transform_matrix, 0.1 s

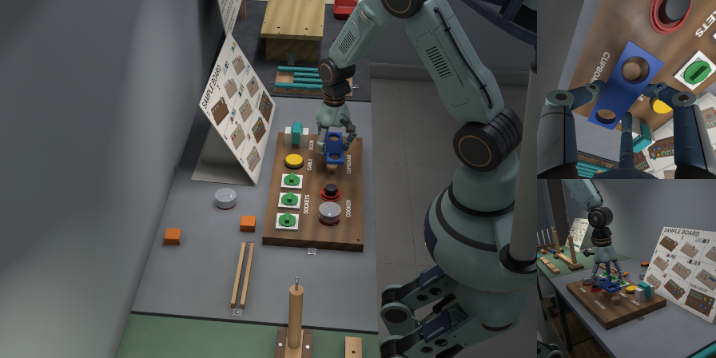R 320 -259 853, 0 0 -100, 100 6 0, 55, tips 0 -41 147, 27 17 146, -29 17 145. Base. Camera 331 1241 1982, 8 -76 -64, -99 -11 0
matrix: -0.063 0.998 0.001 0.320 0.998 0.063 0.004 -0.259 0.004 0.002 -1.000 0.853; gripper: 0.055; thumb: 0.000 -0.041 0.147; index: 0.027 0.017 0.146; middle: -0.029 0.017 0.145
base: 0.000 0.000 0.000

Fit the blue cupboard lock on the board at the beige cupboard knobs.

matrix: -0.011 1.000 0.002 0.321 1.000 0.011 0.004 -0.273 0.004 0.002 -1.000 0.836; gripper: 0.040; thumb: 0.000 -0.025 0.144; index: 0.025 0.006 0.143; middle: -0.028 0.008 0.144
